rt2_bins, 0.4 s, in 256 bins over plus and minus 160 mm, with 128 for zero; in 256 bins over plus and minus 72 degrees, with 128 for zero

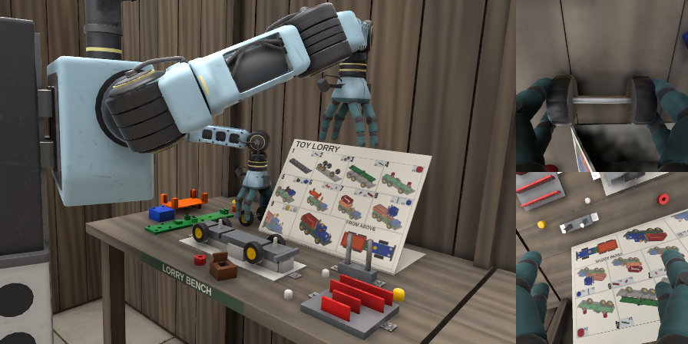R 562 -94 306, 0 0 -100, 0 100 0, 112, tips 19 -66 131, 19 66 131, -19 66 131, -19 -66 131. L 534 265 37, 0 0 -100, 96 27 0, 91, tips 19 53 132, 19 -54 132, -19 -53 132, -19 54 132. Base. Camera -83 -817 389, 49 85 -18, 87 -49 4

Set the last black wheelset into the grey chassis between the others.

0 128 128 128 128 128 128 0 128 128 128 128 128 128 128 128 128 128 128 128 128 128 141 128 128 128 85 128 128 128 128 128 128 128 128 128 128 128 128 128 128 128
